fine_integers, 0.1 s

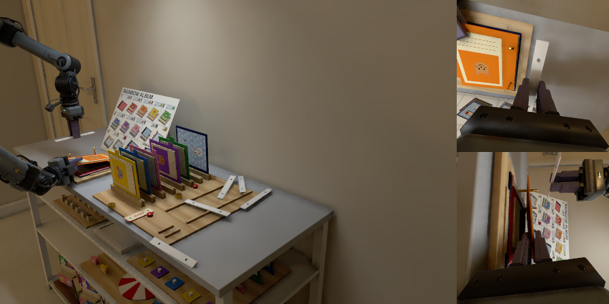R 346 -7 55, 88 48 -4, -5 17 98, 13. L 416 157 114, 0 0 -100, 1 100 0, 19. Base. Camera -184 -1316 555, 67 66 -34, 70 -72 -1
34641,-730,5475,7935,16384,14206,1283,41642,15683,11399,197,31395,-25,1906,0,0,0

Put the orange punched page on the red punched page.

34282,-764,5474,7931,16376,14209,1280,41619,15685,11402,198,31395,-24,1429,-1,-4,0
